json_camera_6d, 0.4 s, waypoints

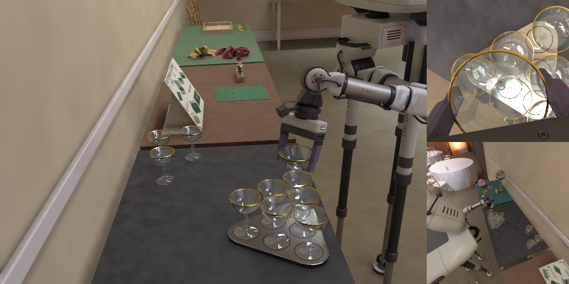R 221 52 1157, -17 96 22, -68 -28 68, 90. Base. Camera 826, -6 -90 -43
{"arm": {"position": [0.221, 0.052, 1.157], "rotation": [-0.708, 0.029, -0.705, -0.684, -0.276, 0.676], "gripper": 0.090}, "base": [0.000, 0.000, 0.000]}

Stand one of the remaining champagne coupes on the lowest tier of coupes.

{"arm": {"position": [0.225, 0.077, 1.159], "rotation": [-0.706, 0.033, -0.708, -0.688, -0.268, 0.674], "gripper": 0.085}, "base": [0.000, 0.000, 0.000]}
